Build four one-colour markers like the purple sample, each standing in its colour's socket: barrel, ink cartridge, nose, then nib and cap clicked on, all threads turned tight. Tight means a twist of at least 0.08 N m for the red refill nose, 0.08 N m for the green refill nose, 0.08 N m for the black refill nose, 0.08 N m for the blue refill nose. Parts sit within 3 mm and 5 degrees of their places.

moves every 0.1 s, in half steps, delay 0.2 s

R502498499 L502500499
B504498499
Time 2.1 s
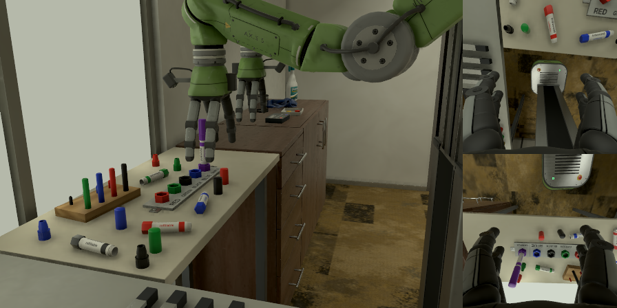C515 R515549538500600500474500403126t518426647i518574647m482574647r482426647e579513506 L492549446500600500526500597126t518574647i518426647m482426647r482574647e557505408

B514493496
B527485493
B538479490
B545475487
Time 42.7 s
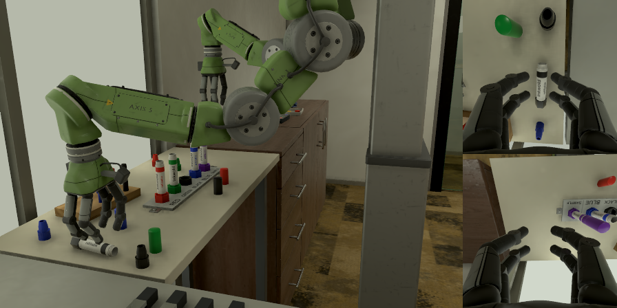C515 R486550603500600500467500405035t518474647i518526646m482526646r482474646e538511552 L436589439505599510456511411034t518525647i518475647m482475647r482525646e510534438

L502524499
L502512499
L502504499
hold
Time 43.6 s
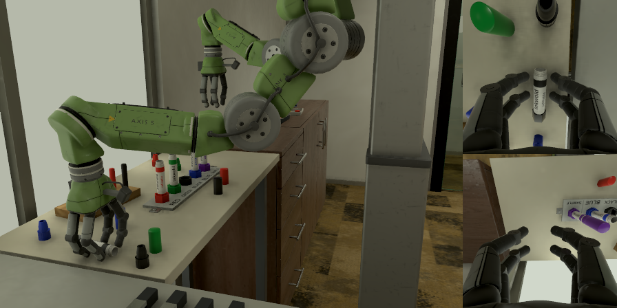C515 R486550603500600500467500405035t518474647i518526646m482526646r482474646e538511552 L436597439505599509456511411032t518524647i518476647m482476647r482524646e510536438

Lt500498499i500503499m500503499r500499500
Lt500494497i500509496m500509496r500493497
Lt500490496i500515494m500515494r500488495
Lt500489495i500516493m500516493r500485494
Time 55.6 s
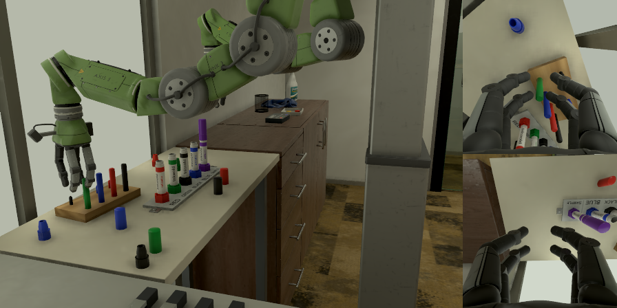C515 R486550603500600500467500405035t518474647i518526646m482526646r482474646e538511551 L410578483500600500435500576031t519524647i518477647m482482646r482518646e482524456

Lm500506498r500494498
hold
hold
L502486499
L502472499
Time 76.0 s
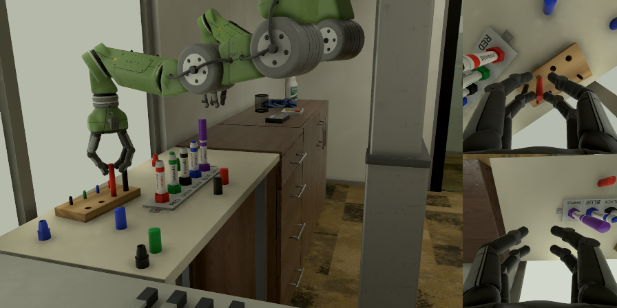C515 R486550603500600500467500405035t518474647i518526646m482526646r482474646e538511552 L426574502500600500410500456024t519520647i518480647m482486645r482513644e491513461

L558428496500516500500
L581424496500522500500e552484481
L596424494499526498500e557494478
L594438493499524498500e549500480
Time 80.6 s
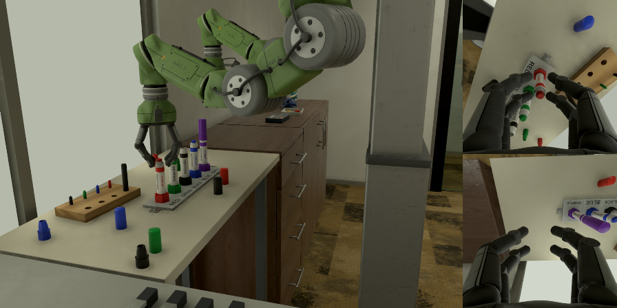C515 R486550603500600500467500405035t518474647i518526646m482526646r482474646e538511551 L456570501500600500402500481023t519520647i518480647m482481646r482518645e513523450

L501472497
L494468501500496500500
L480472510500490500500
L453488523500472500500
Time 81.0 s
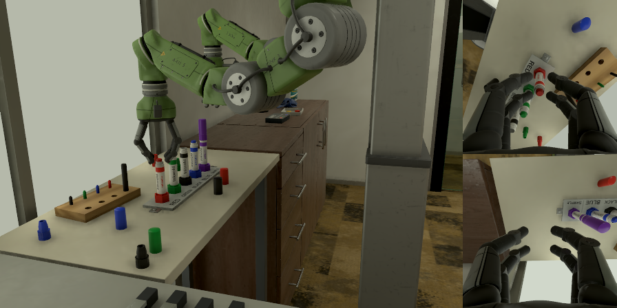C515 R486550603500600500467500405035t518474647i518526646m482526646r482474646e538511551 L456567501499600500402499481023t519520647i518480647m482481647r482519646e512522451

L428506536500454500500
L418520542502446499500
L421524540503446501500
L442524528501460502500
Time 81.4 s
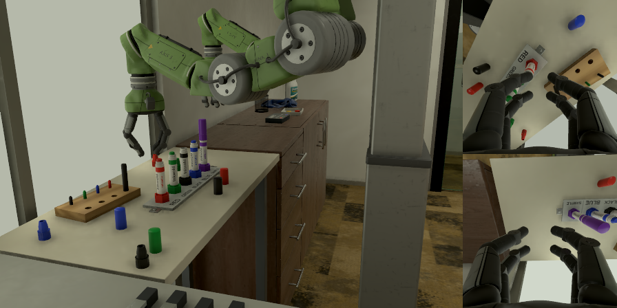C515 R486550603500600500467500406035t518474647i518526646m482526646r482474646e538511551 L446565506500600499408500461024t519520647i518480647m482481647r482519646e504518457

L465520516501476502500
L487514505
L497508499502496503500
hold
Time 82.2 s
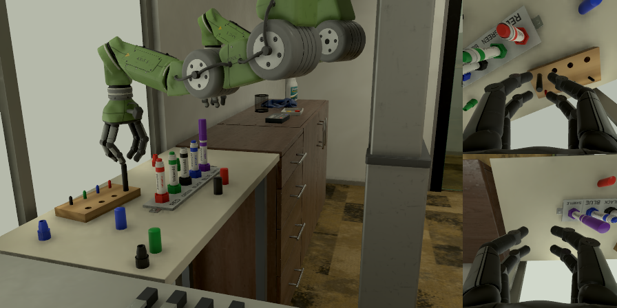C515 R486550603500600500467500406035t518474647i518526646m482526646r482474646e539511551 L432571513500600501425500434023t519520647i518480647m482481647r482519646e493516465

hold
hold
L502510499
L502522499
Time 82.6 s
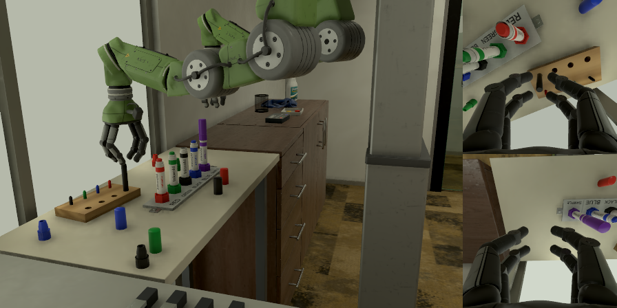C515 R486550603500600500467500405035t518474647i518526646m482526646r482474646e539511551 L432571513500600500425500434023t519520647i518480647m482481647r482519646e493516465

L502526499
L499524498500500500500
L501516497
L502508499
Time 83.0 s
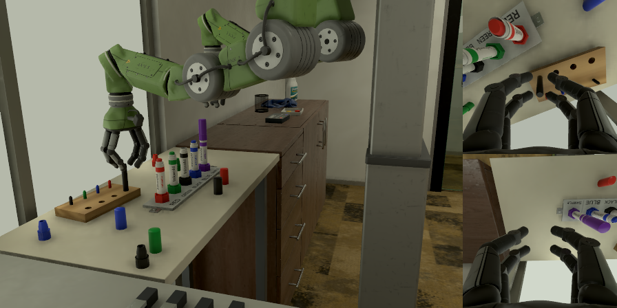C515 R486550603500600500467500405035t518474647i518526646m482526646r482474646e538511551 L432576513500600500425500434023t519520647i518480647m482481647r482519646e493518465

hold
hold
hold
Lm500506498r500494498
hold
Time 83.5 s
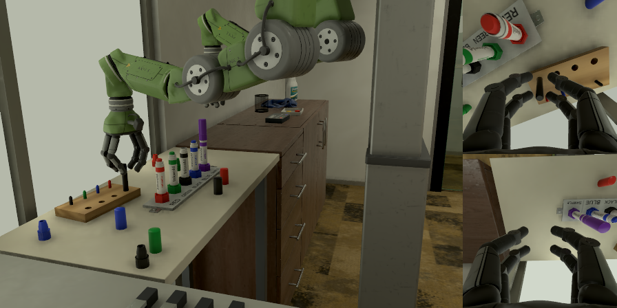C515 R486550603500600500467500405035t518474647i518526646m482526646r482474646e539511551 L432578513500600500425500434023t519520647i518480647m482481647r482519646e493519465

Lm500506498r500494498
Lm500506498r500494498
hold
Lm500505498r500495498
Lm500505498r500495498
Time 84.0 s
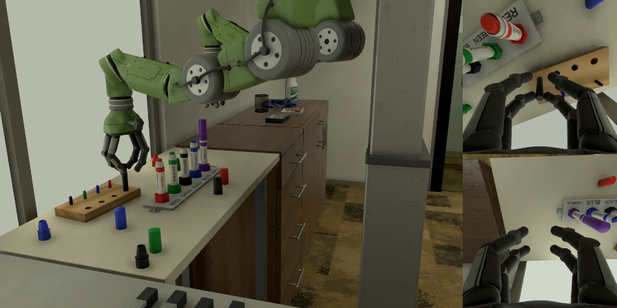C515 R486550603500600500467500405035t518474647i518526646m482526646r482474646e538511551 L432578513500600500425500434024t519520647i518480647m482487645r482513644e493519465

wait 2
L501486497
L501470497
L503458498
L507450500
L522444510499506498500
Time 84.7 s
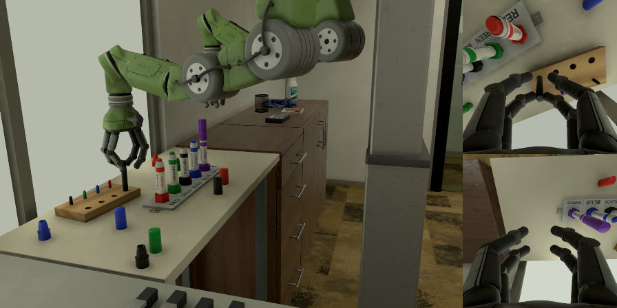C515 R486550603500600500467500405035t518474647i518526646m482526646r482474646e538511551 L432575513500600500425500434024t519520647i518480647m482487644r482513644e493518465

L544440523499510498500
L568438536500514500500
L587438548500520500500
L597440554499522498500e535474516
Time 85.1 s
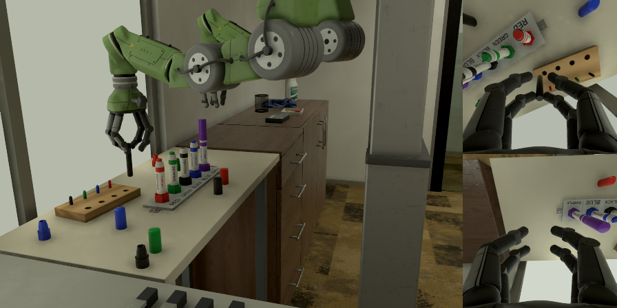C515 R486550603500600500467500405035t518474647i518526646m482526646r482474646e539511551 L437563516500600500422500437024t519520647i518480647m482487644r482513644e495513466

L596446552499520498500e530476519
L586456547499518498500
L570468540499514498500
L550486526499508498500
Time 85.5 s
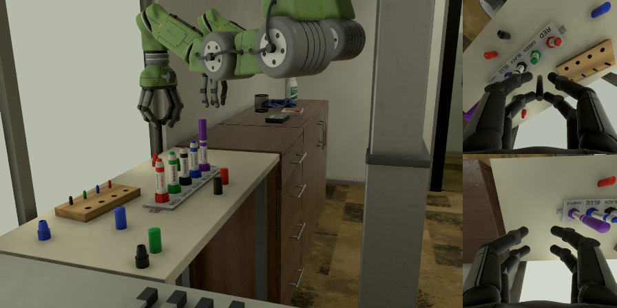C515 R486550603500600500467500406035t518474647i518526646m482526646r482474646e539510551 L456550527499600500414499450024t519520647i518480647m482487644r482513644e503507468

L533498516502504499500
L516506507502502499500
L504506500
hold
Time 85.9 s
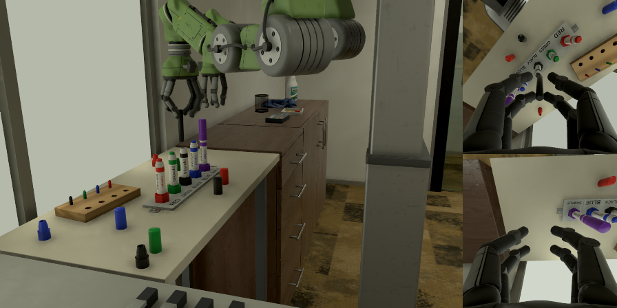C515 R486550603500600500467500405035t518474647i518526646m482526646r482474646e538511551 L468546534499600500410499456024t519520647i518480647m482487644r482513644e507505471

hold
L501500497
hold
hold
L502506496
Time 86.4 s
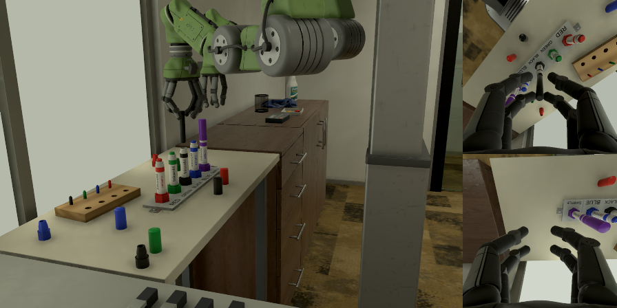C515 R486550603500600500467500405035t518474647i518526646m482526646r482474646e539511551 L468547535500600500410500456024t519520647i518480647m482487644r482513644e507505471

L502516496
L502520496
L501520497
L502530499
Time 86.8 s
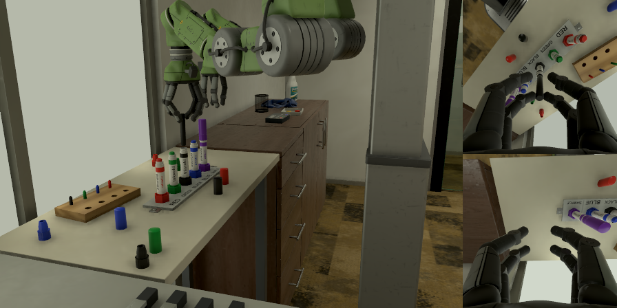C515 R486550603500600500467500405035t518474647i518526646m482526646r482474646e539511551 L468550534500600500410500456024t519520647i518480647m482487644r482513644e507506470

L502542499
L502558496
L502566496
L501556497
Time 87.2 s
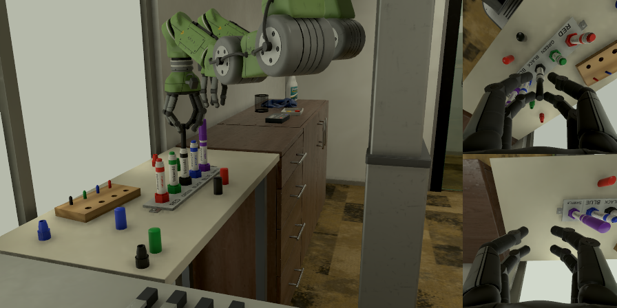C515 R486550603500600500467500405035t518474647i518526646m482526646r482474646e539511551 L468558535500600500410500456024t519520647i518480647m482487644r482513644e507510470

L501540497
L501522497
L502510496
hold
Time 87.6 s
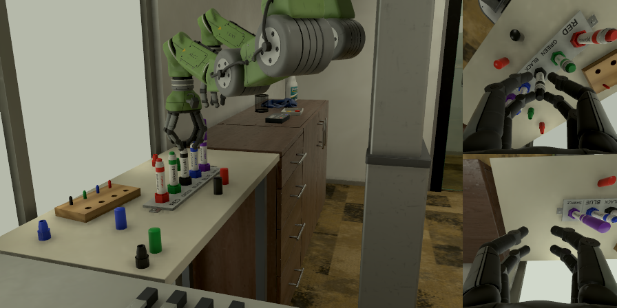C515 R486550603500600500467500405035t518474647i518526646m482526646r482474646e539511551 L469570535500600499410500456024t519520647i518480647m482487644r482513644e508516469

hold
L501500497
hold
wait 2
Lm500498500r500502500
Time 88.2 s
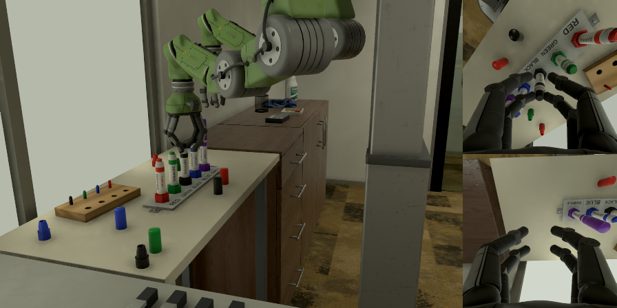C515 R486550603500600500467500405035t518474647i518526646m482526646r482474646e539511551 L468570534500600500410500456024t519520647i518480647m482487644r482513644e508517469

hold
Lm500498499r500502499
Lm500498499r500502499
Lm500496500r500504500
Lm500496502r500504502
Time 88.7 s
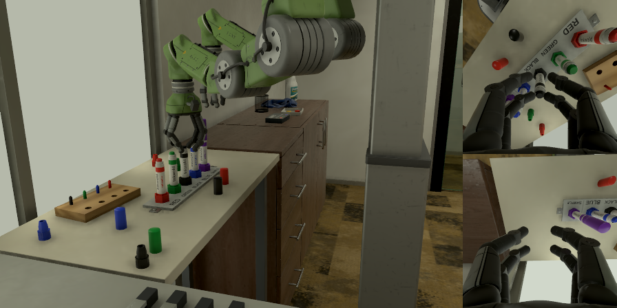C515 R486550603500600500467500405035t518474647i518526646m482526646r482474646e539511551 L469570534500600500410500456023t519520647i518480647m482485644r482515644e508517469

Lm500498501r500501501
Lm500500501r500500501
Lm500500501r500500501
Lr500500501
Lm500499501
Lr500501501
L501496497
L501484497
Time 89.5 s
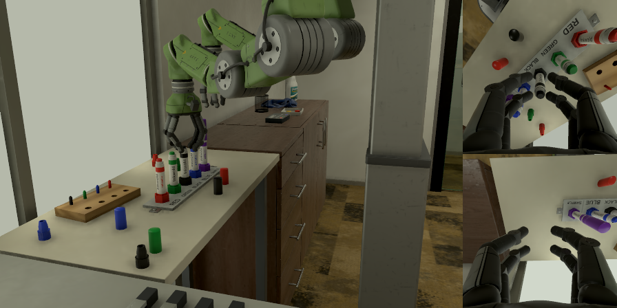C515 R486550603500600500467500405035t518474647i518526646m482526646r482474646e539511551 L468570534500600500410500456023t519520647i518480647m482481646r482518646e508517469

L500470496
L494464490500498500500
L484466477500494500500
L461478454500480500500
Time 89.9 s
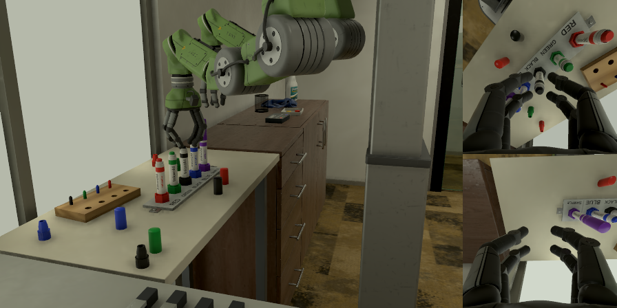C515 R486550603500600500467500405035t518474647i518526646m482526646r482474646e539511551 L468566534500600500410500456023t519520647i518480647m482480646r482520646e508516469

L440492431500464500500
L427506416500446500500
L419516406500434500500
L416522401500430500500e478510471
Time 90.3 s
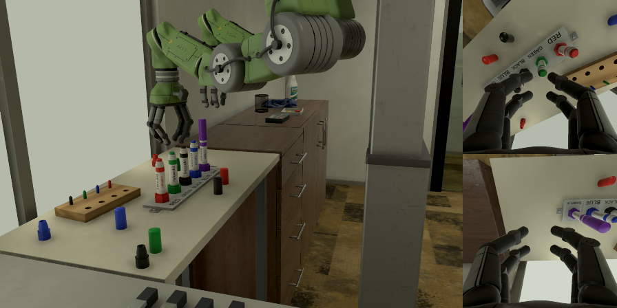C515 R486550603500600500467500405035t518474647i518526646m482526646r482474646e539511551 L458563523500600500421500439023t519520647i518480647m482480646r482520646e506514464

L415524404498428501500e476510475
L418526405498428501500e471508478
L418528405499428503500e467506480
L416530406499428503500
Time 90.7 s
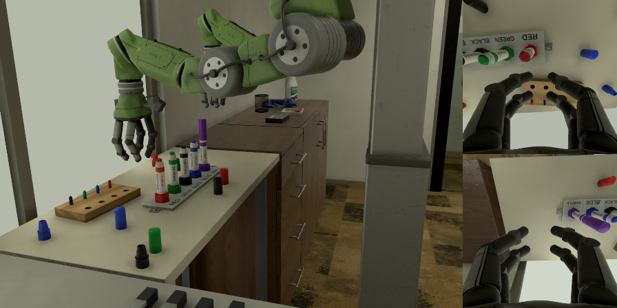C515 R486550603500600500467500405035t518474647i518526646m482526646r482474646e538511551 L439568502501600500464500407023t519520647i518480647m482480646r482520646e501515458

L416530406498428501500
L416530406498428501500
L417532407499428503500
L423530413499434503500
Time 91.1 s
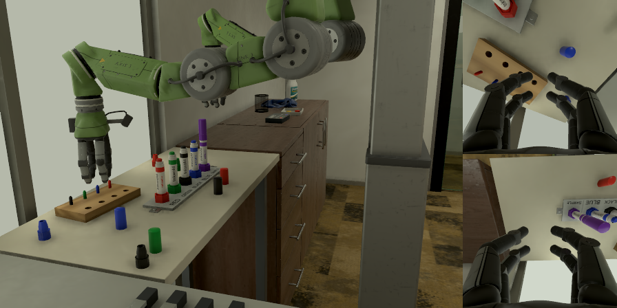C515 R486550603500600500467500405035t518474647i518526646m482526646r482474646e538511551 L420575481501600500519500402023t519520647i518480647m482480646r482520646e493516453

L431528420499444503500
L446524437499462503500
L462520455499480503500
L477514474
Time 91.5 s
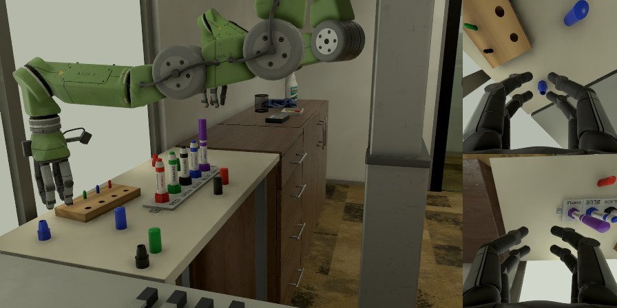C515 R486550603500600500467500405035t518474647i518526646m482526646r482474646e539511551 L404582463501600500561500421023t519520647i518480647m482480646r482520646e480514448

L488510488499498503500
L497504495
L502500499
hold
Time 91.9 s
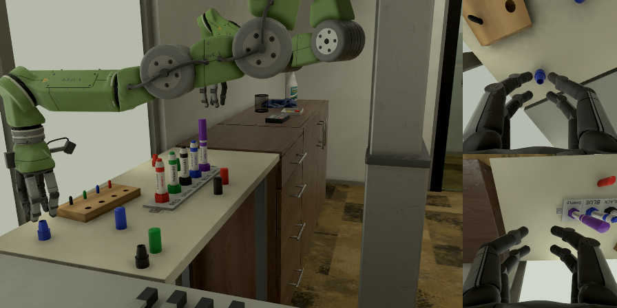C515 R486550603500600500467500405035t518474647i518526646m482526646r482474646e539511551 L399585457501600500566500425023t519520647i518480647m482480646r482520646e475513446

hold
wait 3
L501498502
hold
hold
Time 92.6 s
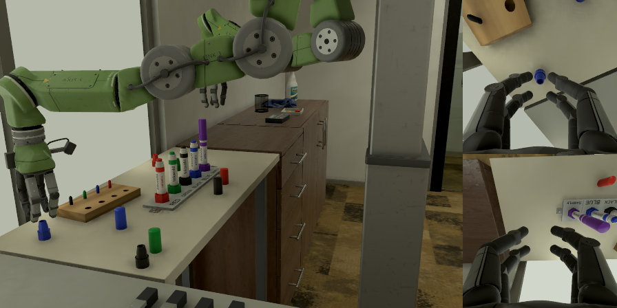C515 R486550603500600500467500405035t518474647i518526646m482526646r482474646e539511551 L399585457500600500566500424023t519520647i518480647m482480646r482520646e475514446

hold
L502510499
L503522498
L503536498
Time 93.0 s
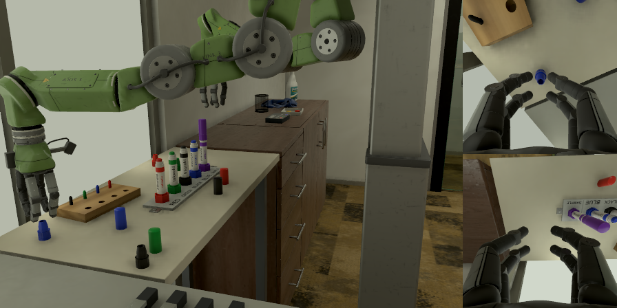C515 R486550603500600500467500405035t518474647i518526646m482526646r482474646e539511551 L399585458500600500566500424023t519520647i518480647m482480646r482520646e475514446

L502544499
L502536499
L502522499
L503514498
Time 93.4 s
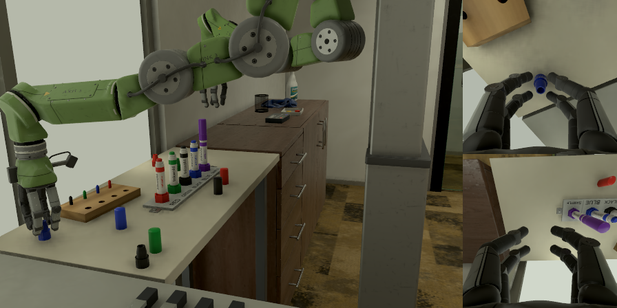C515 R486550603500600500467500405035t518474647i518526646m482526646r482474646e539511551 L399594458500600500566500425023t519520647i518480647m482480646r482520646e474516447

L502506499
hold
hold
hold
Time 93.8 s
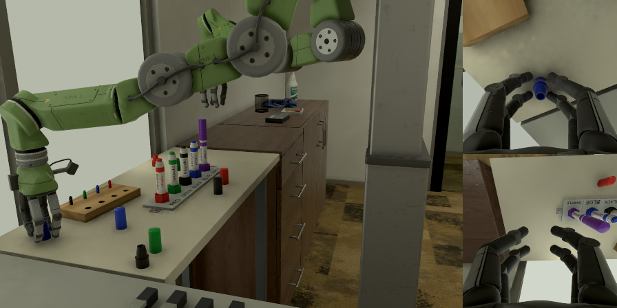C515 R486550603500600500467500405035t518474647i518526646m482526646r482474646e539511551 L399597458500600500566500424023t519520647i518480647m482480646r482520646e474517447

Lt500495500i500505500m500505500r500495500
hold
Lt500495500i500505500r500495500
Lt500495500i500505500m500505500r500495500
Lt500495500i500505500m500505500r500495500
Lt500495500i500505500m500505500r500495500
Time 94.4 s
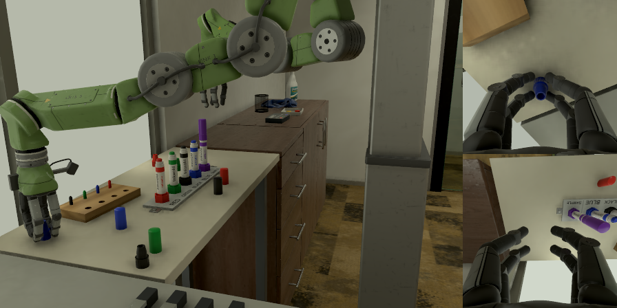C515 R486550603500600500467500405035t518474647i518526646m482526646r482474646e539511551 L399597458500600500566500424014t519515647i518485647m482485646r482515646e474517447

Lt500495500i500505500m500505500r500495500
Lt500495500i500505500m500505500r500495500
Lt500495500i500506500m500505500r500495500
Lt500499499i500502499m500502499r500498499
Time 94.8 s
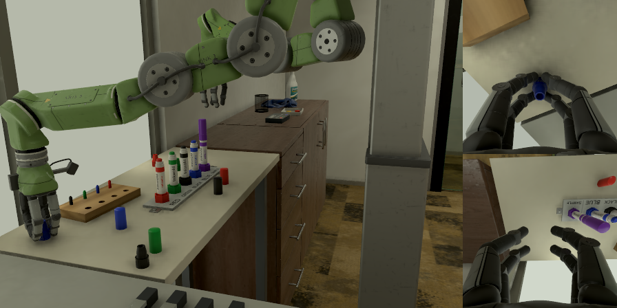C515 R486550603500600500467500405035t518474647i518526646m482526646r482474646e539511551 L399597458500600500566500424002t519509647i518490647m482490647r482510647e474517447

Lt500494497i500509496m500508496r500492496
Lt500489495i500516492m500515493r500485493
Lt500487494i500518491m500517492r500483492
hold
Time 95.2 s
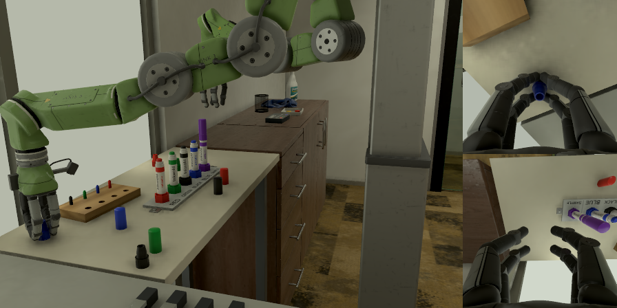C515 R486550603500600500467500405035t518474647i518526646m482526646r482474646e539511551 L399597458500600500566500424000t519506647i518493647m482493646r482506646e474517447

hold
hold
L503484501
L504470502
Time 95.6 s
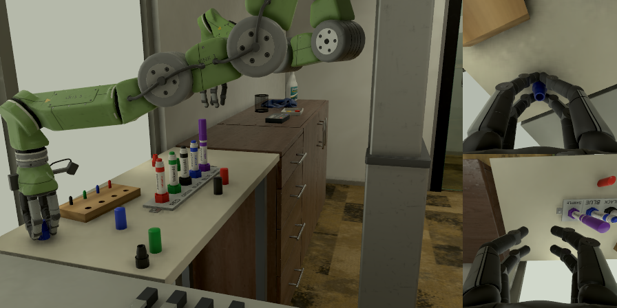C515 R486550603500600500467500405035t518474647i518526646m482526646r482474646e539511551 L399597458500600500566500424000t519505646i518494646m482494646r482505646e474517447

L512462512
L524458525499496498500
L541456550499482498500
L559456576500470500500
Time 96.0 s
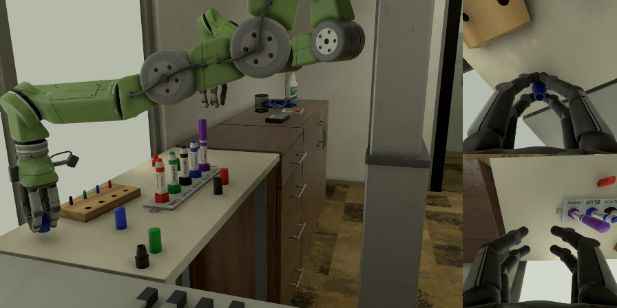C515 R486550603500600500467500405035t518474647i518526646m482526646r482474646e539511551 L400591459500600500566500424000t519505646i518494646m482494646r482505646e476516447

L569458589500460500500e550496526
L573460596500452500500e546496526
L574464598502448499500
L574466598501448497500
